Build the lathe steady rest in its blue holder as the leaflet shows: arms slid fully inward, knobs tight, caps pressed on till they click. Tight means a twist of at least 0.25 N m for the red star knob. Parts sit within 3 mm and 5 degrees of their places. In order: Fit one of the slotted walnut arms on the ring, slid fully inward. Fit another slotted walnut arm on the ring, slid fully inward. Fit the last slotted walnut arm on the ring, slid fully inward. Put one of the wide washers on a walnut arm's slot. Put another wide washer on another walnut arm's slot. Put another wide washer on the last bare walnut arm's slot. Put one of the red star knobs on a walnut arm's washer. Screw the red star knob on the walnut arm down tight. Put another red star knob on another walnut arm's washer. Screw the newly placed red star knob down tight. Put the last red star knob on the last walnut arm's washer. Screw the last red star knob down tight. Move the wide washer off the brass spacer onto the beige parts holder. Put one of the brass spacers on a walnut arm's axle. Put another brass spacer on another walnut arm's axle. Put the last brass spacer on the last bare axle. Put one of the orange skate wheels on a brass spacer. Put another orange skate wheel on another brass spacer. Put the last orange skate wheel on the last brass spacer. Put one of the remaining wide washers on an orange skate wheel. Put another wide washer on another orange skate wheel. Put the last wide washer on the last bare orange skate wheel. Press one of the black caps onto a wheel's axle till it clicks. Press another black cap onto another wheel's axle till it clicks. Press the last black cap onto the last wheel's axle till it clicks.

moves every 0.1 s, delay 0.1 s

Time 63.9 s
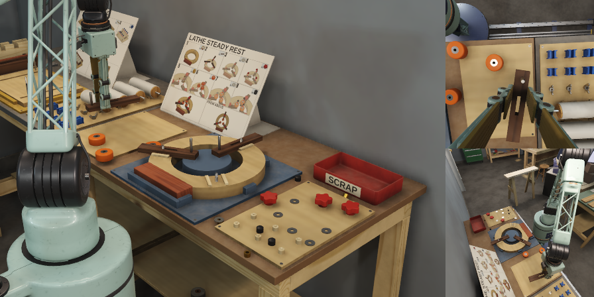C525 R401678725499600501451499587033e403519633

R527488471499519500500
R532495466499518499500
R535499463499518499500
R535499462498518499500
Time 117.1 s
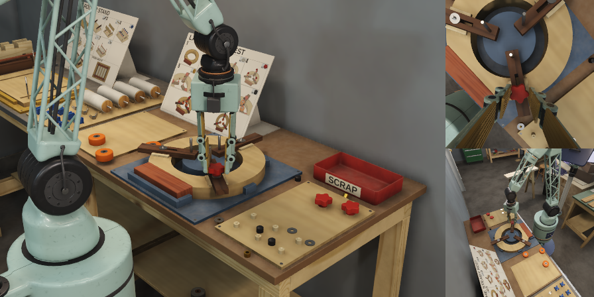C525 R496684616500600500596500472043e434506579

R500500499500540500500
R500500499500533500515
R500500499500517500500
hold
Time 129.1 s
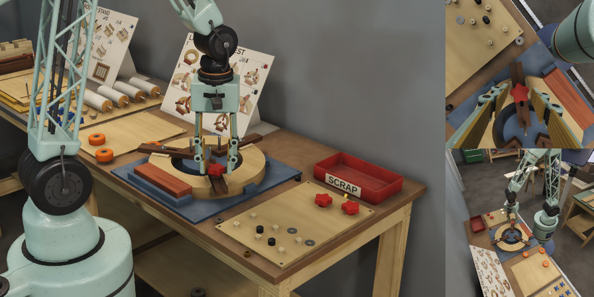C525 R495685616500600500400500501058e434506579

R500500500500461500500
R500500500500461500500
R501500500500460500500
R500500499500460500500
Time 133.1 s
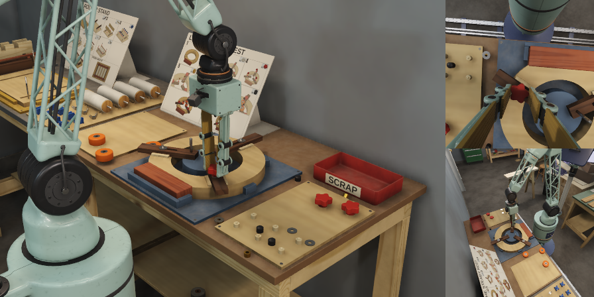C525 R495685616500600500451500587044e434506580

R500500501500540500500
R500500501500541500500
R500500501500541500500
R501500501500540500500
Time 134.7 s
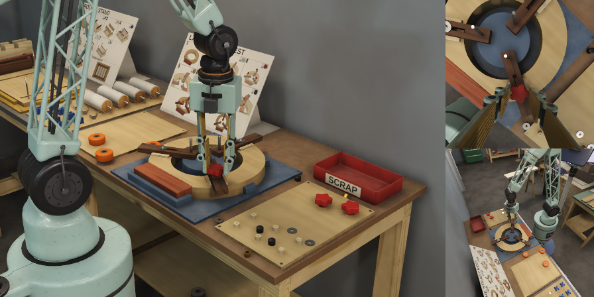C525 R496685616500600500592500460044e434506580

R500500500500539500514
R500500500500528500500
R500500500500512500500
hold
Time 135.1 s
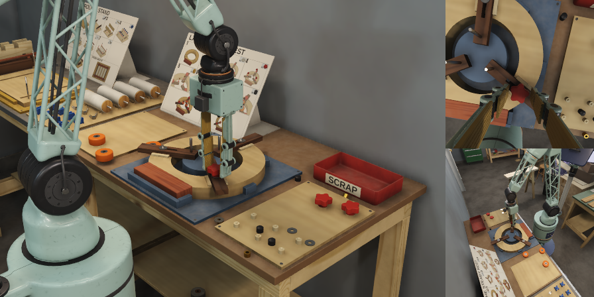C525 R496685616500600500568500427058e434506580

hold
R500500500500488500500
R500500500500471500500
R500500500500462500500
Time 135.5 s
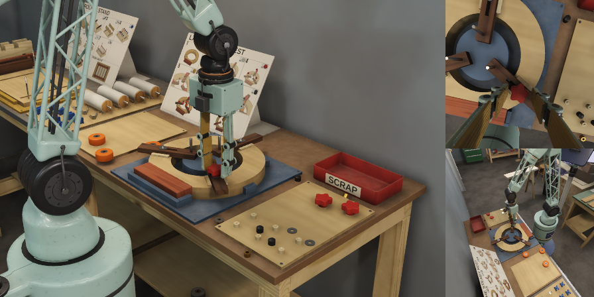C525 R496685616500600500582500442058e434506580

R500500500500461500500
R500500500500461500500
R500500500500461500500
R500500500500461500500
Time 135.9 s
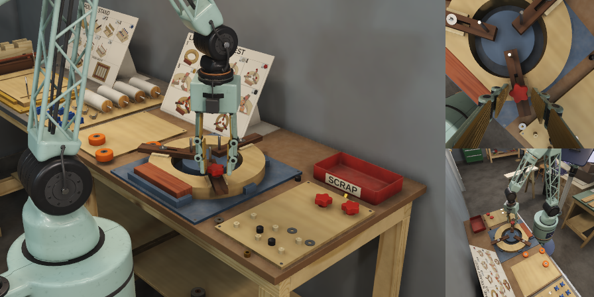C525 R496685616500600500600500492058e434506580

R500500500500461500500
R500500500500461500500
R500500500500461500500
R500500500500460500500
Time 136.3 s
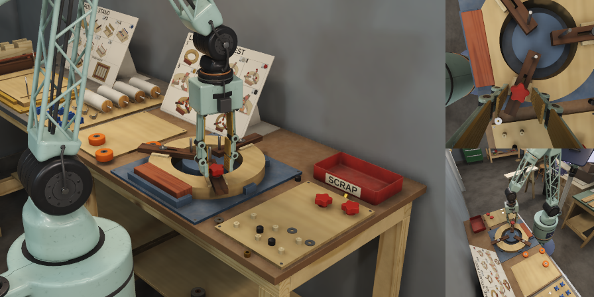C525 R496685616500600500583500556058e434506580

R500500500500461500500
R500500500500461500500
R500500501500461500500
R500500501500461500500
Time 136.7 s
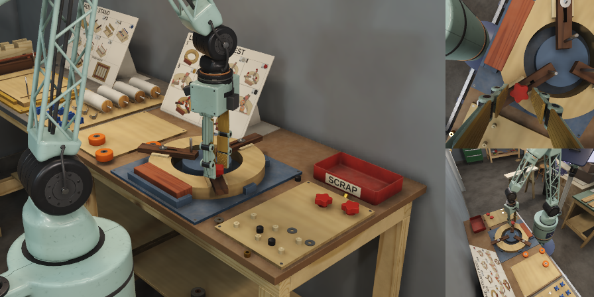C525 R496685616500600500543500590058e434506580

R500500500500461500500
R500500500500461500500
R500500500500461500500
R500500500500461500500
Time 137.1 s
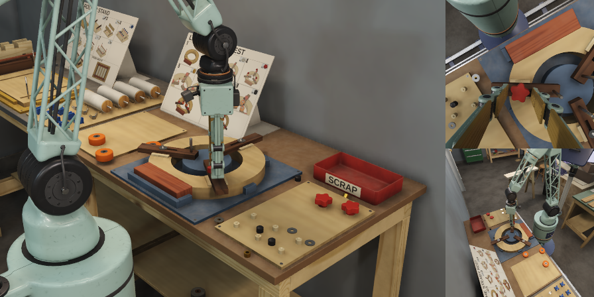C525 R496685616500600500484500599058e434506580

R500500500500461500500
R500500500500461500500
R500500500500461500500
R500500500500461500500
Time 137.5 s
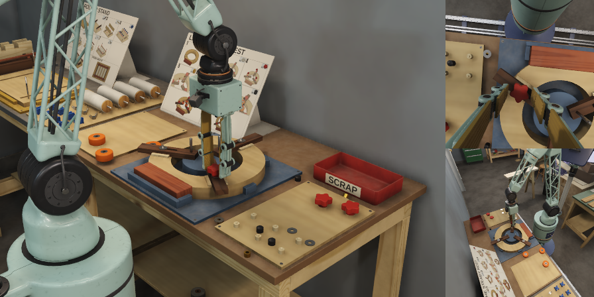C525 R496685616500600500431500572058e434506579

R500500500500461500500
R500500500499461500500
R500500500500461500500
R500500501500461500500
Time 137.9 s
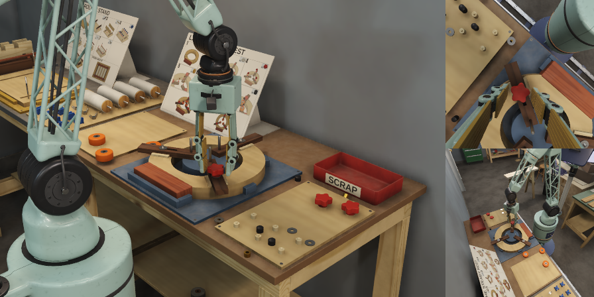C525 R496685616500600500402500520058e434506580

R500500500500461500500
R499500501500461500500
R499500500500461500500
R500500500500460500500
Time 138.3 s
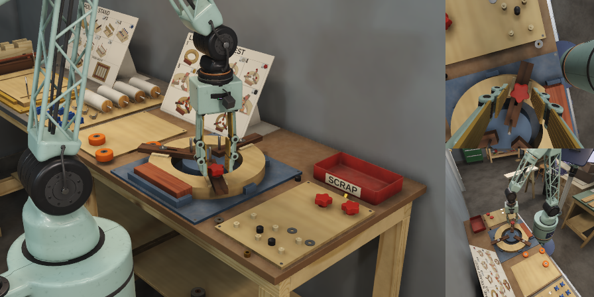C525 R495685616500600500412500453058e434506580

R500500500500461500500
R500500500500461500500
R500500500500461500500
R500500500500461500500
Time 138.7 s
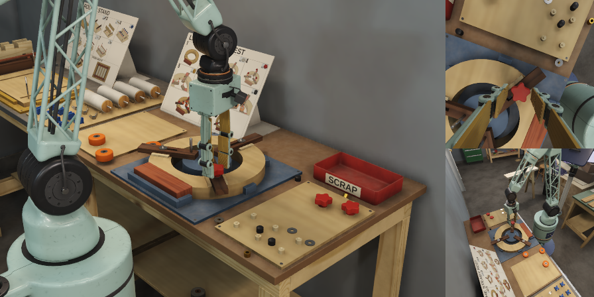C525 R495685616500600500448500415058e434506580

R500499500500461500500
R500500500500461500500
R500500500500463500500
R500500500500476500500
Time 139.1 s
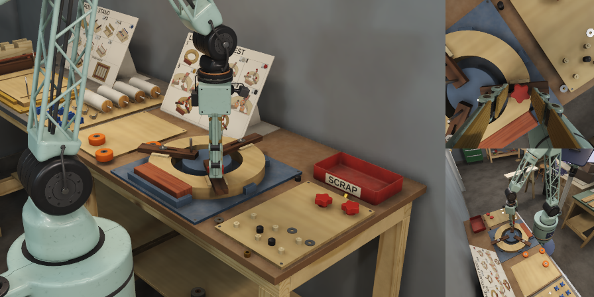C525 R495685616500600500505500400058e434506580

hold
hold
hold
R500500500500495500500
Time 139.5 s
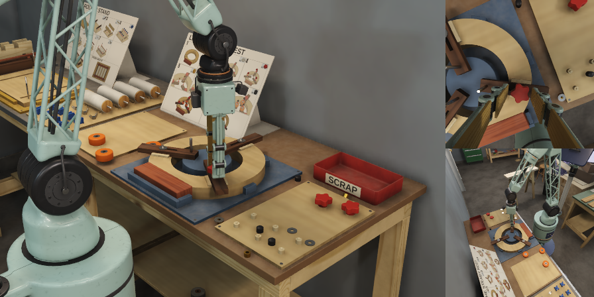C525 R495685616500600500519500402058e434506580

R500500500500490500476
R500500500500493500500
hold
hold
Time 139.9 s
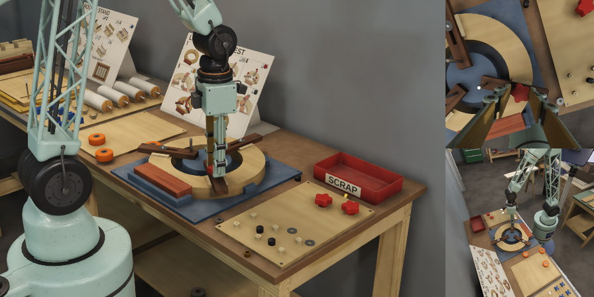C525 R495685616500600500528500404044e434506580

hold
hold
R500500500500503500500
R500500500500517500500
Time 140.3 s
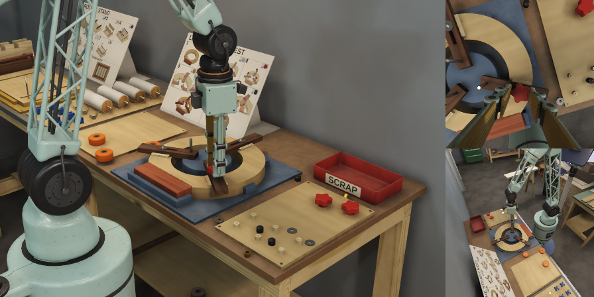C525 R495685616500600500527500404043e434506580

R500500500501532500500
R500500500500539500500
R500500500500540500500
R500500500500540500500
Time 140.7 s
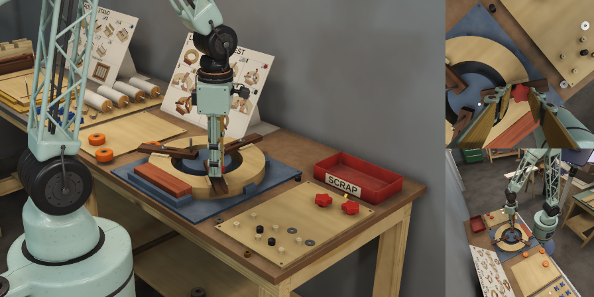C525 R496685616500600500480500402043e434506580

R500500500500540500500
R500500500500540500500
R500500500500540500500
R500500500500540500500
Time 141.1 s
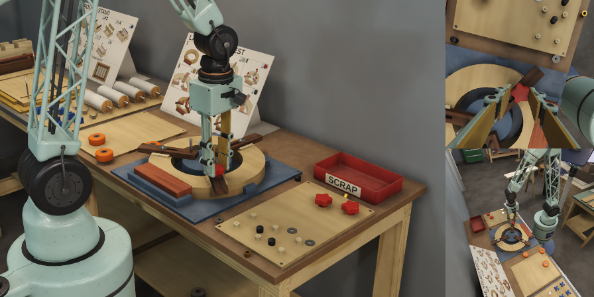C525 R496685616500600500422500437043e434506580

R500500500500540500500
R500500500500540499500
R500500500500540499500
R500500500500540500500
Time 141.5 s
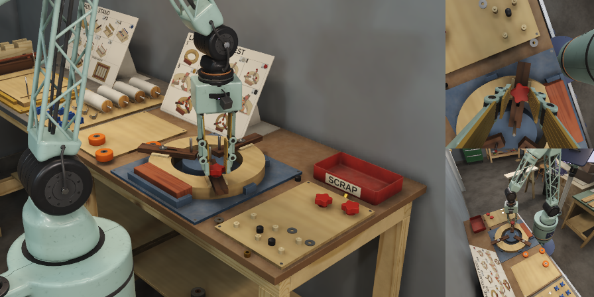C525 R496685616500600500401500487043e434506580

R500500500500540500500
R500500500500540500500
R500500500500540500500
R500500500500540500500
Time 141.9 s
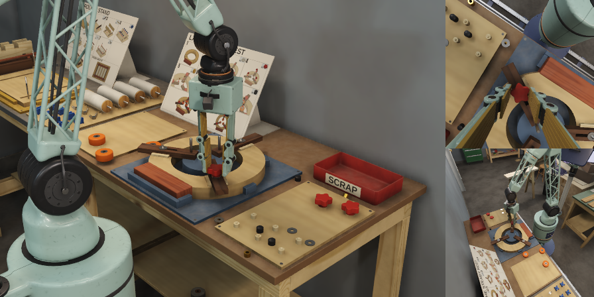C525 R496685615500600500411500546043e434506580

R500500500500540499500
R500500500500540499500
R500500500500540500500
R500500500500540500500
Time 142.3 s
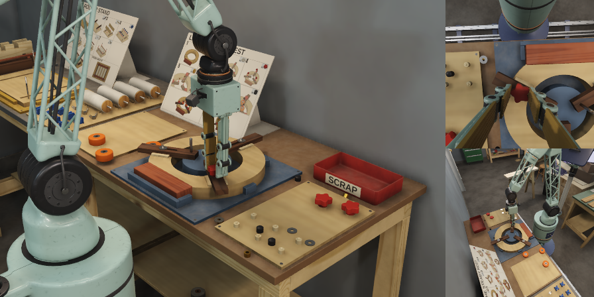C525 R495685615500600500462500592043e434506579

R500500500500540500500
R500500500500540500500
R500500500500540500500
R500500500500540500500
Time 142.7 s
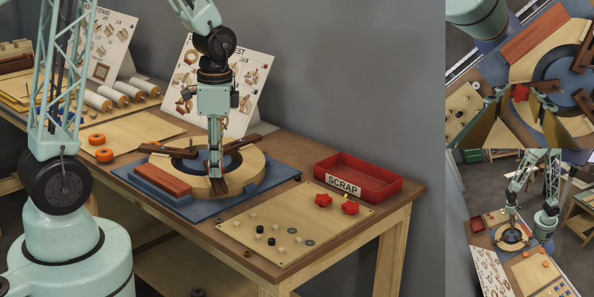C525 R495685615500600500515500599043e434506579

R500500500500539500500
R500500500500540500500
R500500500500540500500
R500500500500540500500
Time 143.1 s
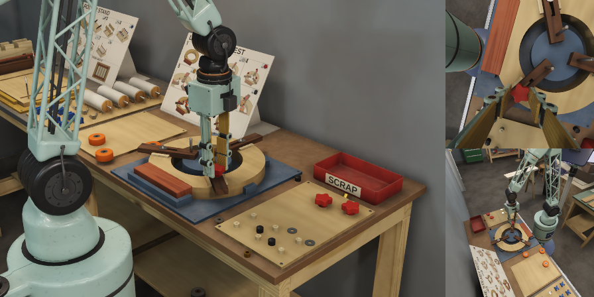C525 R495685616500600500569500572043e434506579

R500500500500540500500
R500500500500540500500
R500500500500538500500
R500500500500535500500
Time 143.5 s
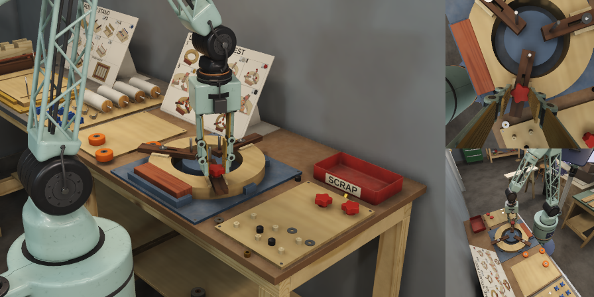C525 R495685616500600500598500519043e434506580

R500500500500534500500
R500500500500533500500
R500500500500522500500
R500500500500508500500
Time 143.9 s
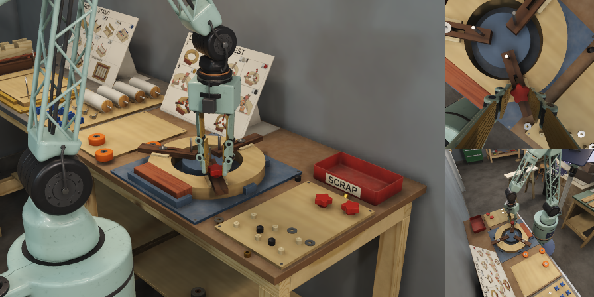C525 R495685616500600500595500470043e434506580

hold
hold
R500500500500514500500
R500500500500525500500
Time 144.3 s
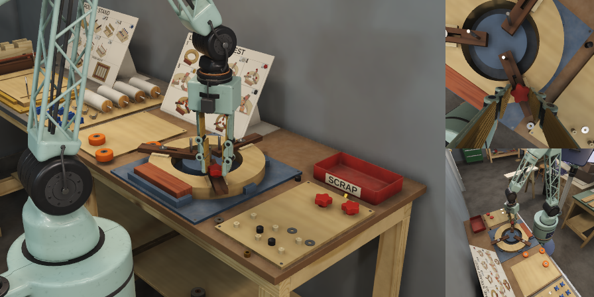C525 R495685616500600500594500465043e434506580

R500500500500518500500
hold
hold
hold
R500500500500500500515
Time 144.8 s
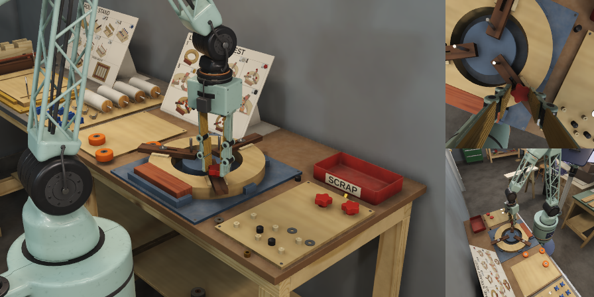C525 R495685616500600500584500445043e434506580

hold
hold
hold
hold
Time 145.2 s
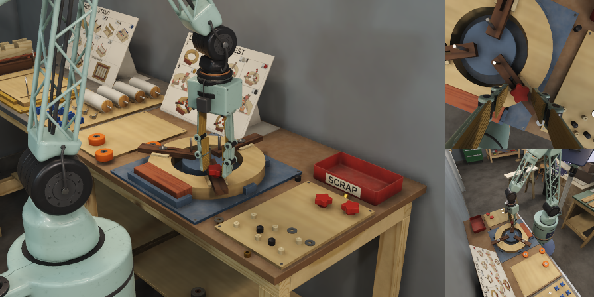C525 R495685616500600500584500445058e434506580

hold
R500500500500491500500
R500500500500474500500
R500500499500463500500
R500500499500460500500
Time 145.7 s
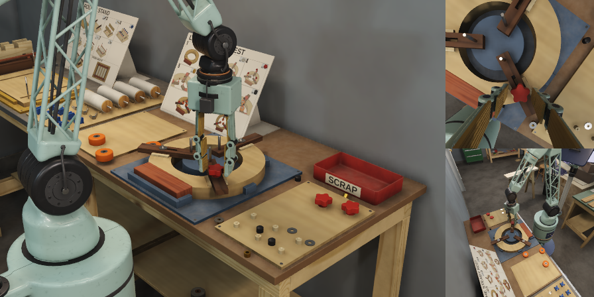C525 R495685616500600500597500476058e434506580

R501500500500459500500
R501500500500459500500
R500500500500459500500
R500500499500460500500
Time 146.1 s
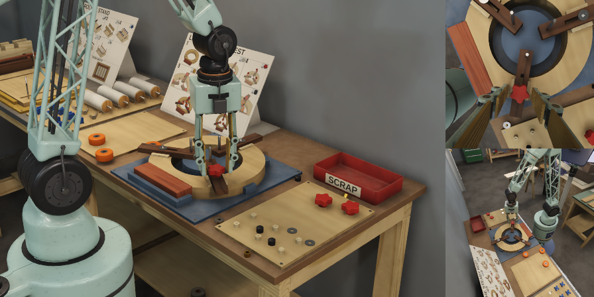C525 R495685616500600500595500530058e434506580

R500500500500460500500
R500500500500460500500
R500500500500459500500
R501500499500459500500
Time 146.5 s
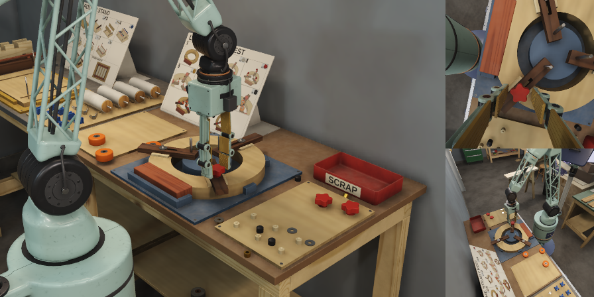C525 R495685616500600500553500585058e434506580

R501500499500460500500
R501500500500460500500
R500500500500460500500
R500500500500460500500
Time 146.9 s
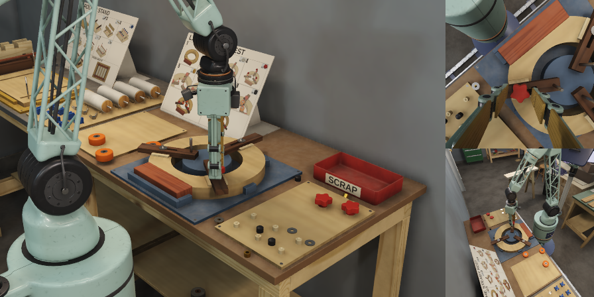C525 R496685615500600500494500600058e434506579

R500500499500468500500
R500500500499484500500
R500500500499496500500
R500500500500500500500
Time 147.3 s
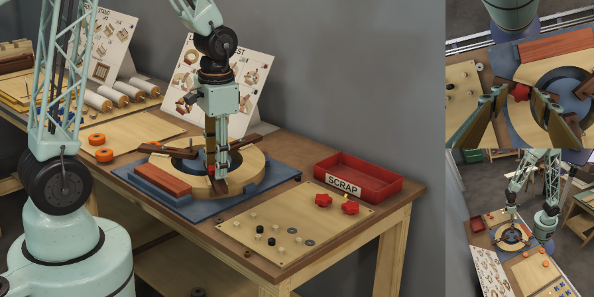C525 R496685615500600500464500593058e434506580

R500500499500501500475
R500500500
R500500501500500500500
R500500500
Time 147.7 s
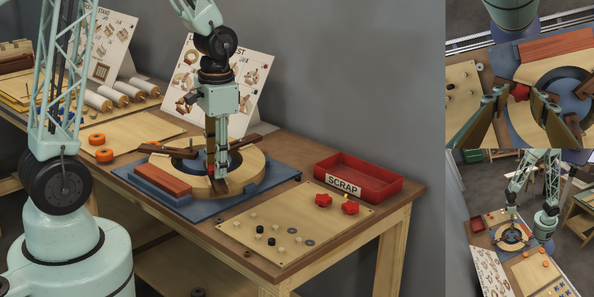C525 R496685615500600500465500594046e434506580

hold
hold
R500500500500506500500
R500500500500519500500
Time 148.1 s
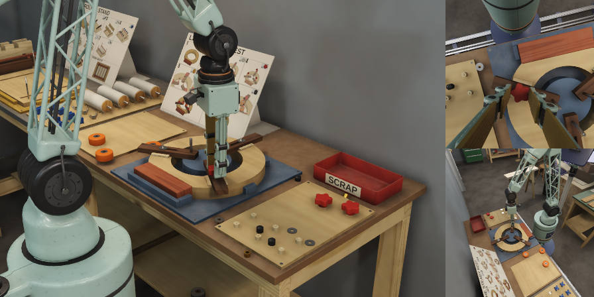C525 R496685615500600500468500595043e434506580

R500500500500523500500
R500500500500513500500
hold
hold
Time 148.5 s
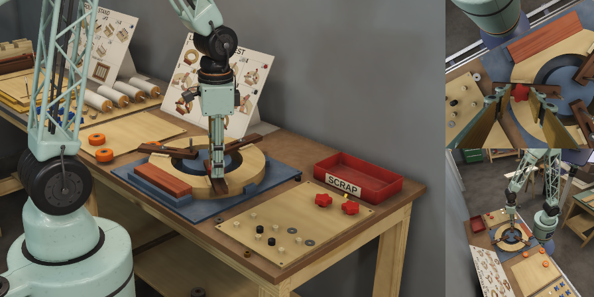C525 R496685615500600500489500599043e434506580

R500500500500513500500
R499500500500525500500
R500500500500518500500
R500500500500506500500
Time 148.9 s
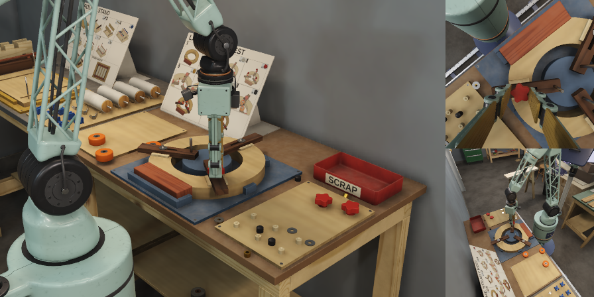C525 R495685615500600500511500599043e434506580

hold
hold
R500500500500509500500
R500500500500515500500
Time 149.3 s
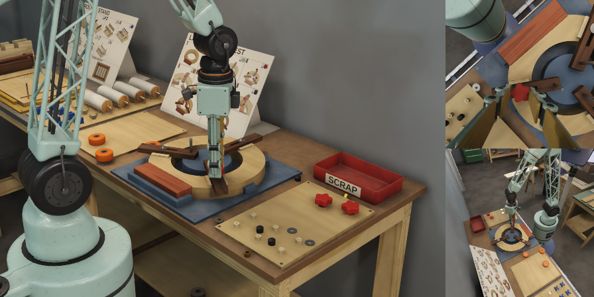C525 R495685615500600500517500599043e434506580

R500500500500511500500
hold
hold
R500500500500509500500
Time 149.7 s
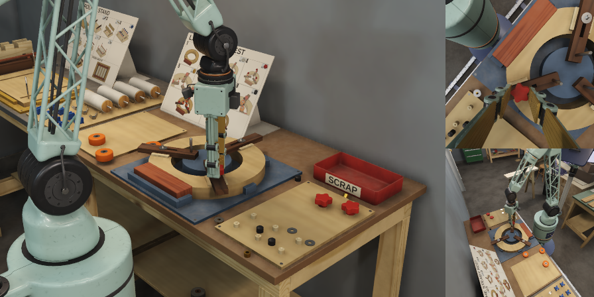C525 R495685615500600500525500597043e434506580

R500500500500515500500
R500500500500512500500
hold
hold
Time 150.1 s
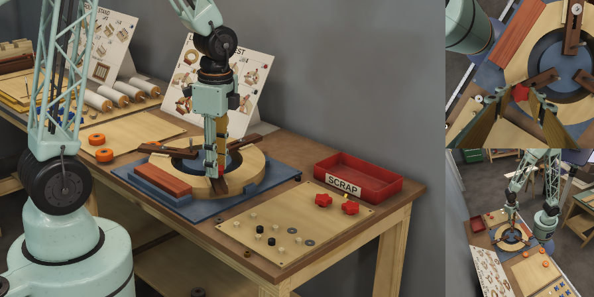C525 R495685615500600500538500592043e434506580

R500500500500509500500
R500500500500516500500
R500500500500512500500
hold
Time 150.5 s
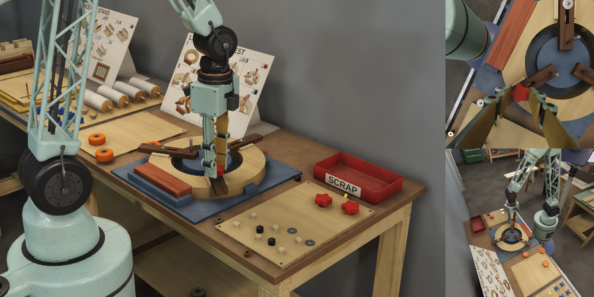C525 R495685615500600500550500587043e434506580

hold
R500500500500503500515
hold
hold
hold
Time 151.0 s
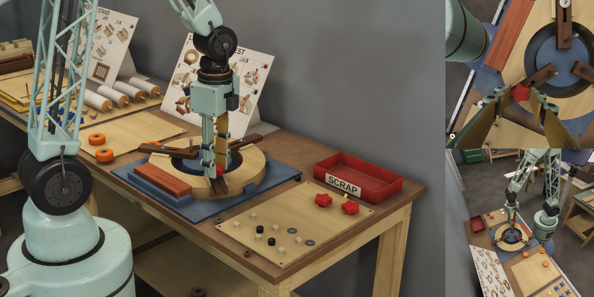C525 R495685615500600500551500586058e434506580

hold
hold
R500498500500500500507
R500490500
